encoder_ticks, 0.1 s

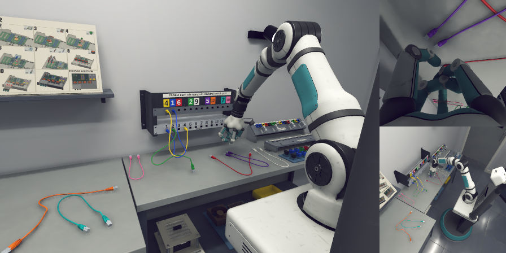R joints 18 34 90 11 47 -140, 667 -156 948, 19 9 -98, -43 90 0, 22, tips 0 -19 133, -14 4 115, 11 16 133, -11 15 133, 21 7 90. Torso joints 654. Base. Camera -142 447 1308, 87 -40 -27, -41 -91 2
2250,2437,3074,2175,2588,454,22,0,-19,133,-14,4,115,11,16,133,-11,15,133,21,7,90,654,0,0,2048

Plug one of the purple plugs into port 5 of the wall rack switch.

2260,2472,3047,2175,2579,436,22,0,-19,133,-19,6,107,11,16,133,-11,15,133,20,7,94,654,0,0,2048
